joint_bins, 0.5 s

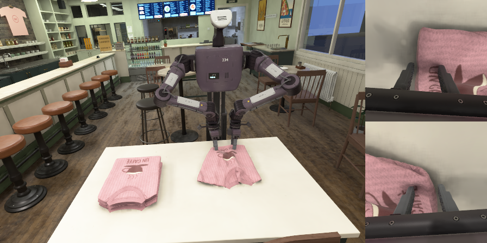R joints 61 26 -110 113 -59 -46 74, 284 -35 32, 17 10 -98, -98 -7 -18, 43. L joints 70 30 -123 119 -51 -45 82, 276 79 31, 18 -8 -98, 98 7 18, 44. Torso joints 832. Base. Camera 1433 -131 752, -90 -8 -42, -6 100 -7

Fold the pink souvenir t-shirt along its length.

129 127 131 131 119 130 135 100 131 127 130 132 119 132 136 103 128 128 128 128
